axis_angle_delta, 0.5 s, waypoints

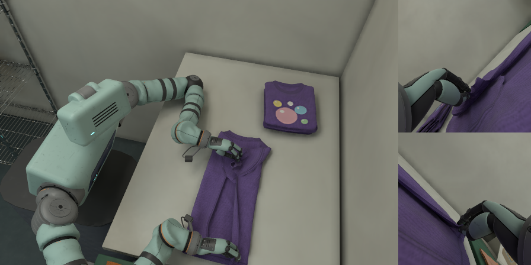R 636 -174 24, 65 0 -76, 76 0 65, 0, tips 10 37 102, 20 45 104, 3 48 105. L 579 151 39, 64 1 -77, -77 0 -64, 0, tips 10 -39 102, 18 -45 105, 3 -46 105. Base. Camera 618 -514 1018, -15 60 -79, 97 25 0

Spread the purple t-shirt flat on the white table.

right position: 0.1 0.1 0.2; rotation: -0.87 -0.49 -0.04 0.2; thumb: 0.5 2.0 -1.0; index: -0.3 -1.3 -0.6; middle: 0.1 -0.9 -0.4
left position: 0.0 0.1 0.1; rotation: -0.50 -0.83 -0.23 0.2; thumb: 0.6 -1.9 -1.0; index: -0.1 1.7 -0.9; middle: 0.1 0.8 -0.4
